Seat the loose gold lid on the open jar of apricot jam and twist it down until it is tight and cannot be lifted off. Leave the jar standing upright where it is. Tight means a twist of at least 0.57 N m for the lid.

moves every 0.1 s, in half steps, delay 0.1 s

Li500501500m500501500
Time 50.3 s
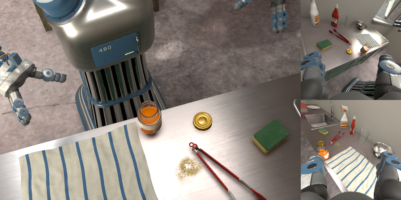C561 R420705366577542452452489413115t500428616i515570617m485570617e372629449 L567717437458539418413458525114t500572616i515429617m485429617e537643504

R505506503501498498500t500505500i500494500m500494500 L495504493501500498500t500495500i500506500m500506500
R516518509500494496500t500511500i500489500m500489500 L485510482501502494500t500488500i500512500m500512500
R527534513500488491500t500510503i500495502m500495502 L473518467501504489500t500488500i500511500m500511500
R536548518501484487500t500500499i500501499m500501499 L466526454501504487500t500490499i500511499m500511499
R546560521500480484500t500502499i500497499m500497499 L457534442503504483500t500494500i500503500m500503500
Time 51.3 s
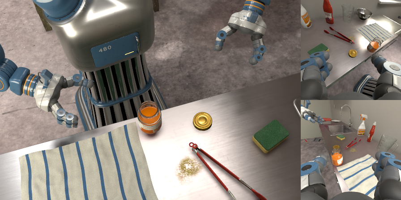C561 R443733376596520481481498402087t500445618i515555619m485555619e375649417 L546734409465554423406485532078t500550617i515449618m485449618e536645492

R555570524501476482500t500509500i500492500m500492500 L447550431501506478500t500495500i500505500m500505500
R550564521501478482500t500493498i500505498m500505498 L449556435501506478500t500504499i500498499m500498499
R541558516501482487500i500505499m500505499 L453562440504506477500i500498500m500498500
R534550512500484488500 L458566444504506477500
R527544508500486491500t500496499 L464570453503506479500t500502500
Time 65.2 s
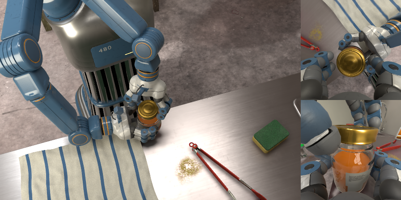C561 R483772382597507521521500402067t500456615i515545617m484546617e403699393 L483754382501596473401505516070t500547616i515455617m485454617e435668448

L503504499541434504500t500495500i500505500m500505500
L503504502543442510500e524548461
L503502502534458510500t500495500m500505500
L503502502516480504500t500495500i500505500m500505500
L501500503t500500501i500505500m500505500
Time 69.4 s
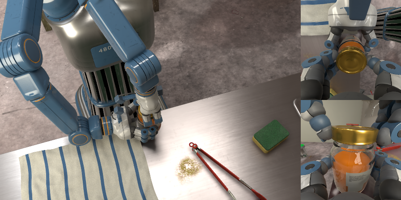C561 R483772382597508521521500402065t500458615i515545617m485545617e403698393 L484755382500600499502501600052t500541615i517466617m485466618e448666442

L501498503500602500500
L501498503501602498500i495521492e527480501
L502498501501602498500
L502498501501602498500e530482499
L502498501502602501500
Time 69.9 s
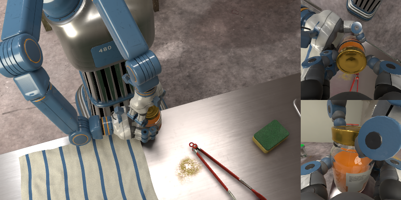C561 R483772382597508521521500402065t500458615i515545617m485545617e403698393 L484755382500600499583501556052t500541615i516466617m485466618e456660442

L502498501501602498500e532484500
L503498502501592498500
L503498502501580498500
L502498501500568500500e520492502
L503498499498554499500
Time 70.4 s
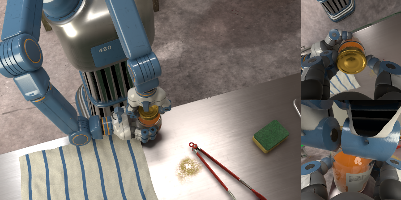C561 R483772382597507521521500402065t500458615i515545617m485545617e403699393 L484755382499600500599501483052t500540615i516466617m485466618e465656442

L502498501499540497500
L502498501501530498500
L503498499500524500500
L503498499498524499500
L502498501498524499500
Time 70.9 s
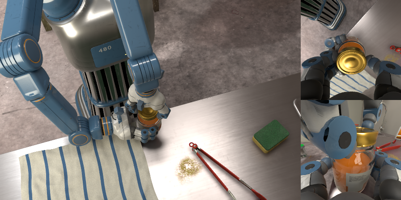C561 R483772382598508521521500402065t500458615i515545617m485545617e403698393 L484755382499600500586501449052t500540615i514466617m483466617e468655442

L502498501501526498500m506522491
L501498498501526498500
L501498498498528499500i502523491m511521491
L501498498498528499500
L501498498498528499500i506524491m515520492e502500501
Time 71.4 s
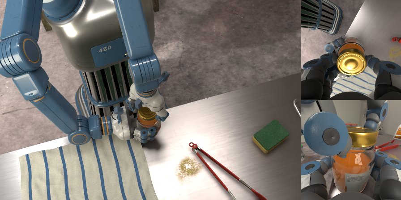C561 R483772382598507519519500402065t500457616i515544616m485544616e402698393 L484755382499600501575501434052t500540615i508464617m477467617e470654442

L499498497498524499500
L499498497498520499500
R500500500500500500500i501479497m500479497 L500500500500498500500i508524491m518519492
hold
hold
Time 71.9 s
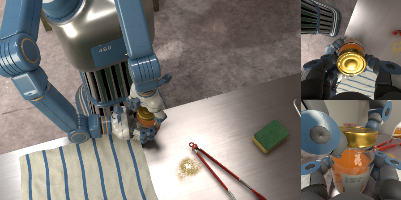C561 R483772381599508514514500401064t500457616i516543616m485544616e401698393 L484755382499600501572501431052t500541615i510465617m478467617e470655442

L501500503
hold
L501500503500508500500i506523491m516520491
L501500503500516500500
L501500503500524500500
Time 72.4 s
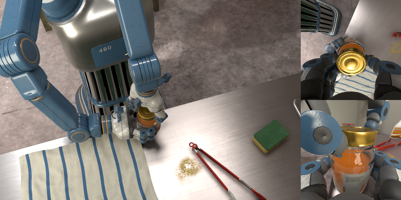C561 R483772381599508514515500401064t500457616i516543617m485543616e401698393 L484755382499600500570501429052t500541615i510465617m479467617e471655442

Li507524491m518520491
L503500504501512498500
hold
hold
L502498501i508524491m519520491
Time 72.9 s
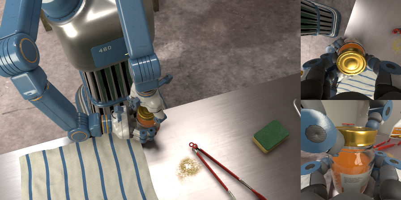C561 R483772381599508514514500401064t500457616i516542617m485543616e401698393 L484755382499600501566501425052t500541615i510464617m479467617e471654442

L501496503
L501496503m520520490
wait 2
Lt500487497i502513497m508513496
L502498501t500499500i500501500m500501500
Ri499480496m498480496 L502500501t500501500i500499500m500499500
Rt500521494i499485498m499484498 L499502502t500501500i502499500m502498500
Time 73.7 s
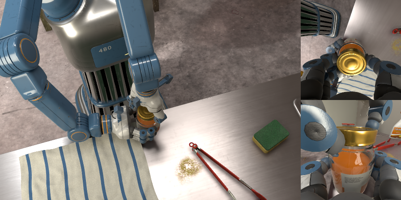C561 R483772381599508515515500401063t500457616i516543617m485544617e401698393 L484755382499600501565501424055t500542616i509463618m475466617e471654442

Rt500507499i500494499m500494499 L499502502t500502500i502499500m502498500
R499498502500494500500t500499500i500499500m500499500 Lt500502500i501498500m502497500
R501498503t500498501i501500500m501500500 Lt500509500i502491500m503487500
Rt500498500i501500500m501501500 Lt500515500i503486500m508480500
Rt500498500i501501500m501501500 Lt500511500i504487500m507484500
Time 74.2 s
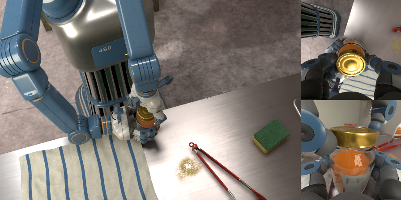C561 R483772382598508518518500402069t500454616i516545617m485546617e402698393 L484755382499600501564501423077t500553616i512454618m481452618e471654442

Rt500494500i500505500m500505500 L499496502t500505500m505491500
Rt500488500i500512500m500511500 L500484500t500499500i502496499m503497500
R498498499t500485500i499516500m500516500 L502468501t500499500
R488498498i499512500m499512500 L503452504m501500500
R473496494m499506500 L507442513i501499500e499468527
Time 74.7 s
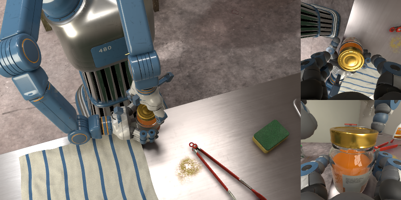C561 R482771381598508518518500402095t500441616i515558617m485559618e401698393 L484749382499600501563501423084t500554616i515448617m485447618e472651445

R458492493 L516438529e504458539
R449488490i500501500 L528438548e514448549
R441482488 L542448564e532444557
R436476487 L547460572e545446559
R438474488 L543472567
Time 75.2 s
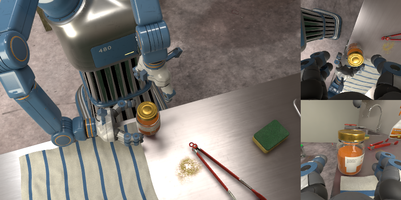C561 R468768378598508518518500402100t500438616i515561617m485560617e393693393 L493735396499600500564501423084t500554616i515447618m485447618e478638458

R449472490 L533478555
R461480492 L524484539
R476486494 L516488525
R490492497
L503500504
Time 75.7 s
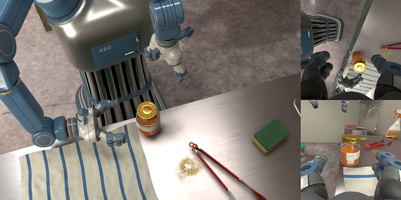C561 R459763376598508518518500402100t500438616i515561617m485560617e388689394 L499731405499600500563501423084t500554616i515447618m485447618e483632466

hold
hold
hold
hold
hold
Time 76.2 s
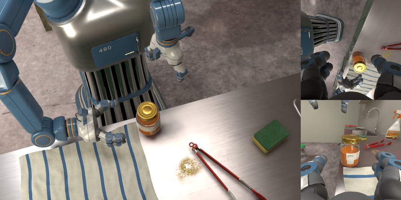C561 R459763376598508518518500402100t500438616i515561617m485560617e388689394 L499731405499600501563501423084t500554616i515447618m485447618e483632466

hold
hold
hold
hold
hold
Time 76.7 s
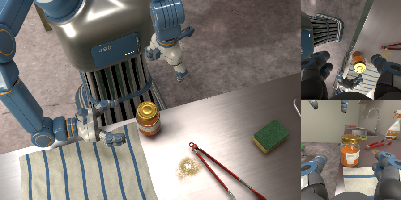C561 R459763376598508518518500402100t500438616i515561617m485560617e388689394 L499731405499600501563501423084t500554616i515447618m485447618e483632466

done
